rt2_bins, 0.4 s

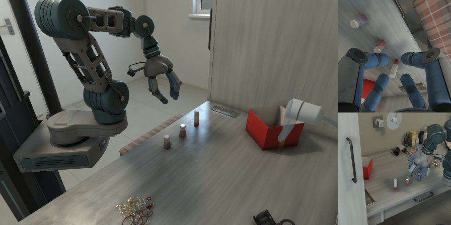R 434 54 142, 29 -17 -94, 54 84 2, 38, tips 0 -28 158, 29 0 158, 0 29 158, -29 0 158. Camera 407 -687 493, 3 87 -49, 100 -6 -4

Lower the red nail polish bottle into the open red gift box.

0 139 98 102 115 94 117 202 128 128 127 126 128 127 128 126 127 130 128 127
